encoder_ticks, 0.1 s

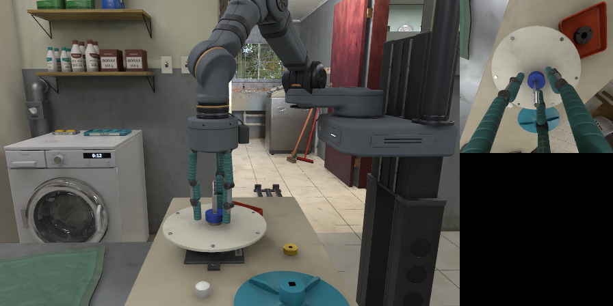R joints 6 -59 47 90 -14 51 -125, 468 317 82, 0 -1 -100, -27 -96 1, 56. Torso joints 813. Camera 435 942 350, 0 -98 -22, -100 0 -1
2114,1380,2579,3071,1894,2628,630,56,813

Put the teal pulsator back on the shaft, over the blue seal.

2112,1382,2574,3071,1892,2634,625,56,813
